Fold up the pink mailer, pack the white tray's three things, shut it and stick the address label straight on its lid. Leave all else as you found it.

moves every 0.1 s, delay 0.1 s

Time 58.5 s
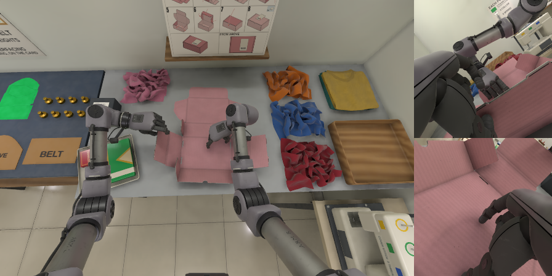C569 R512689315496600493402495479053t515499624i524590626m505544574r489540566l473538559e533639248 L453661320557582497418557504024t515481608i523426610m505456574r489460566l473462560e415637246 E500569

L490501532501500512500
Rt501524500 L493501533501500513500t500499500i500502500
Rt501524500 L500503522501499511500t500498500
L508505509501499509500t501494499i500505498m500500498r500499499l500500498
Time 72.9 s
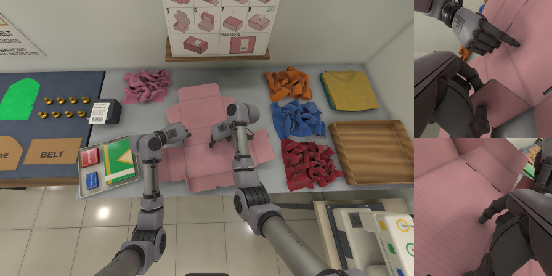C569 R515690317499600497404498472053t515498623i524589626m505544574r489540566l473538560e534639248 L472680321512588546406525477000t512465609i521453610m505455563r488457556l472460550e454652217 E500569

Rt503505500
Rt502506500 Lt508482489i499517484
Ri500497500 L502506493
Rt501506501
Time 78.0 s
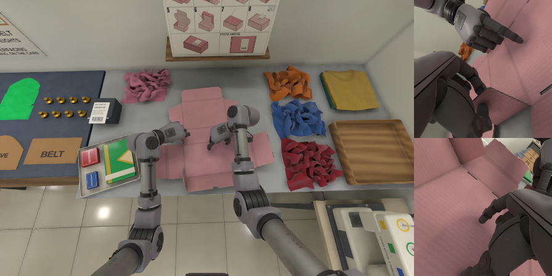C569 R512689313495600493403494475053t518499625i524590626m505544574r489540566l473538560e534640246 L471679322512588545406525478000t515463608i521451609m505455563r488457555l472460551e452652218 E500569

Rt499501500 L501507483
Rt498501500 L501510480
Rt497503500 L501512480
Rt496504500 L501514480
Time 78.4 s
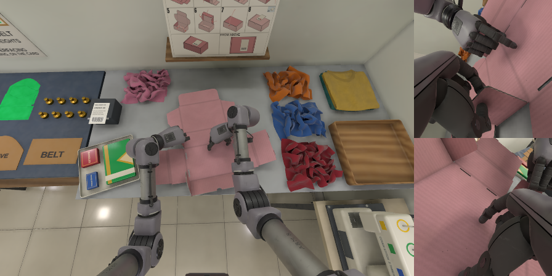C569 R513689313496600493403494475053t519498624i524590626m505544574r489540566l473538560e534640246 L471680317512588546406525477000t514463608i521450609m505455563r488457555l472460551e452653212 E500569

Rt495505501 L501514483
Rt494505501
Rt493505501
Rt492506501
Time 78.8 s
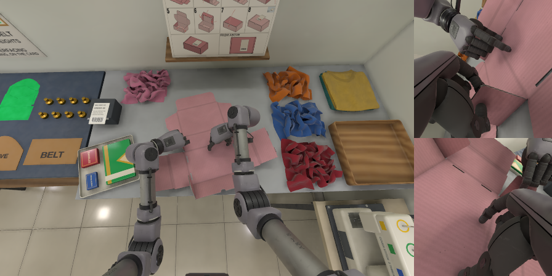C569 R513689313496600493403494476053t519499624i524590626m505544574r489540566l473538560e534640246 L471681315512588546406525477000t513463608i521450609m505455563r488457555l472460551e452653210 E500569

Rt491507501 L501511491
R502513493t491508500 L501508495
R503509495t490508500 L502505499
R502508501t491508500 L502504507
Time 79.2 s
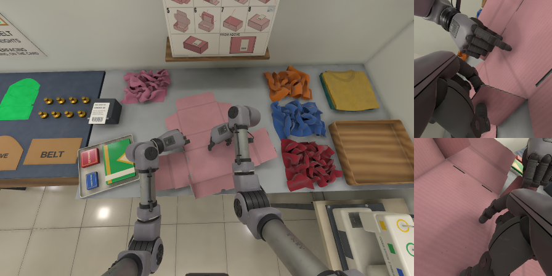C569 R514689313496600492403494476050t516502624i524590626m505544574r489540566l473538560e535640246 L471680316512588545406525477000t514463608i521450609m505455563r488457555l472460551e452653212 E500569

R500508506t493507500 L501504515
R498508511 L498504523
R497508514 L498504527
R496508515t492504500 L499504528
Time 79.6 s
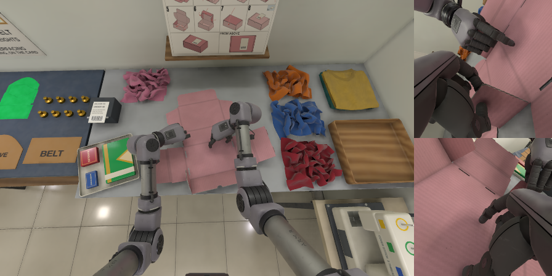C569 R514688317494599491403492476046t516506624i524590626m505544574r489540566l473538560e537637251 L471680324512589545406525477000t514463607i521450609m505455563r488457555l472460551e451652221 E500569

R497509514t492503500 L500504528
R497509513 L500504527
R497509513t492502500 L500504527
R497509512t491501500 L500504525
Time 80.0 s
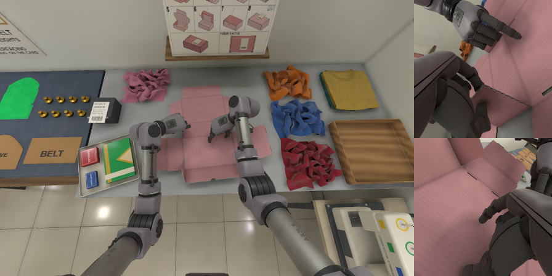C569 R513688323494599491403492476045t516507624i524590626m505544574r489540566l473538560e538633258 L471681336512589545406525477000t514463607i521450609m505455563r488457555l472460551e450649232 E500569

R498509510 L500504522
R498509507t491500500 L500503516
R498509504500499503500t491498500i500501500 L500503511
R498506500502498500500t491493500i500504500 L499503506
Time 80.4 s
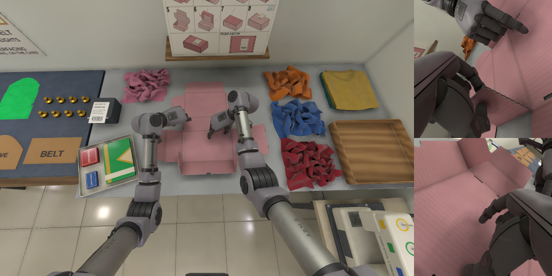C569 R513688328494599492403492476044t515507625i524590626m505544574r489540566l473538560e538629262 L471681343512589545406525478000t513463607i521450609m505455563r488457555l472460551e450646240 E500569

R497503496505498496500t491488499i501508500 L499503503
R497499494506498494500t494488499
R498495494505498494500t501492499 L501502500
R500498496503499496500t506498500
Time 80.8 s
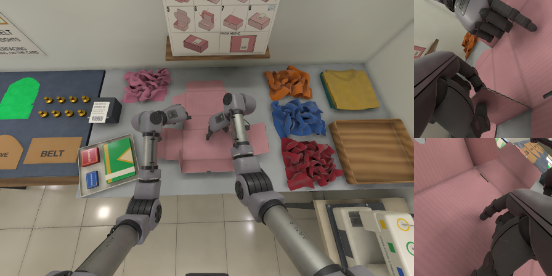C569 R512687326502600499403502474061t508495624i525598626m505544574r489540566l473538560e534632258 L471680344512589545406525478000t513463608i521450609m505455563r488457555l472460551e450646241 E500569

R500506496t507500500
R501510496
R501510495499500501500
R501511494
